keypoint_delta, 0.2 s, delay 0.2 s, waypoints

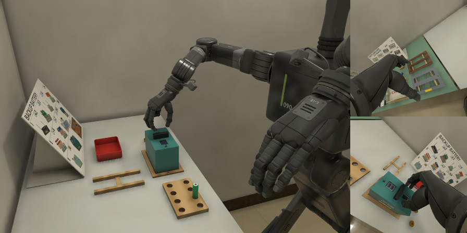R -58 476 947, 0 100 0, -90 0 -43, 42, tips 15 18 124, 24 75 125, 6 75 125, -10 40 66, -22 39 60. L 183 288 394, 0 100 0, 91 0 42, 96, tips 15 12 123, 21 -106 124, 4 -106 125, -13 -107 122, -28 -104 102. Base. Camera 627, 0 42 91, 100 0 0

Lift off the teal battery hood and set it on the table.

R499500486499501492502501508t500500500m500500500r500500499l501500500 L500499500500501500500501500 B500500500
